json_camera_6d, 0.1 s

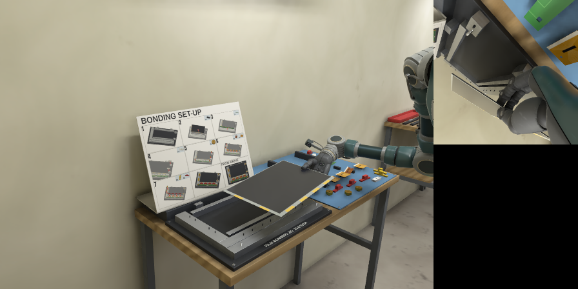R 306 85 1241, -61 -9 -79, -28 95 11, 0, tips 15 44 123, 24 55 123, 6 57 124, -10 43 56, -22 42 51. Base. Camera 565, 1 -95 -30
{"arm": {"position": [0.306, 0.085, 1.241], "rotation": [-0.739, -0.290, 0.608, -0.283, 0.953, 0.110], "gripper": 0.000, "thumb": [0.015, 0.044, 0.123], "index": [0.024, 0.055, 0.123], "middle": [0.006, 0.057, 0.124], "ring": [-0.010, 0.043, 0.056], "little": [-0.022, 0.042, 0.051]}, "base": [0.000, 0.000, 0.000]}

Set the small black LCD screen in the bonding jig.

{"arm": {"position": [0.307, 0.084, 1.241], "rotation": [-0.738, -0.291, 0.609, -0.293, 0.951, 0.098], "gripper": 0.000, "thumb": [0.021, 0.086, 0.093], "index": [0.021, 0.044, 0.118], "middle": [0.004, 0.032, 0.108], "ring": [-0.011, 0.043, 0.056], "little": [-0.021, 0.042, 0.051]}, "base": [0.007, 0.014, 0.010]}
